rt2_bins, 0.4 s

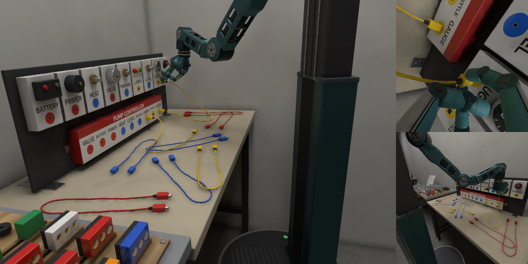R 473 -432 203, 68 -20 -71, 68 -20 71, 23, tips 0 27 114, 13 8 151, -14 8 151. Base. Camera 300 960 372, 2 -95 -30, -100 0 -5

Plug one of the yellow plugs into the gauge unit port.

0 131 126 128 128 128 128 242 128 128 128 128 128 128 128 128 128 128 128 128
